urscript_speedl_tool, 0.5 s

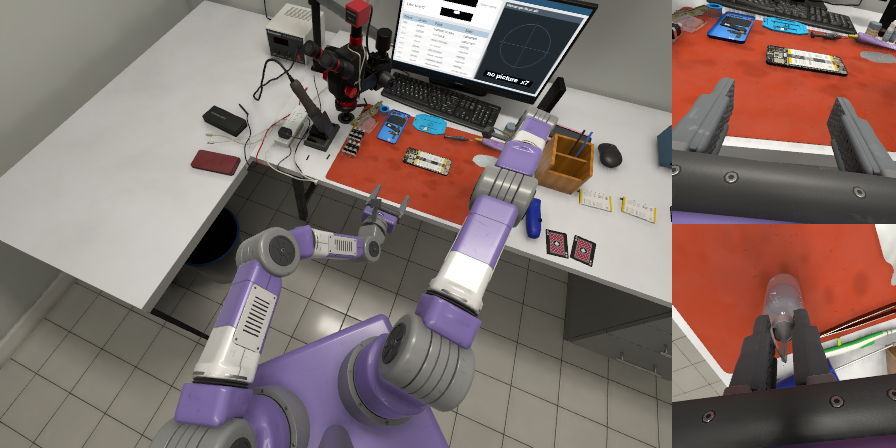R 480 777 586, 4 100 7, 54 -8 84, 18. L 168 810 543, 43 17 88, 90 0 -44, 80. Camera 885, 0 88 48, 100 0 0

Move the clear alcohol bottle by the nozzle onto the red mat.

speedl(in_tool([0.118, -0.067, -0.053, 0.05, -0.01, 0.36]), a=5) # right
rq_move(255) # right
speedl(in_tool([0.000, 0.000, 0.000, 0.00, 0.00, 0.00]), a=5) # left
rq_move(38) # left
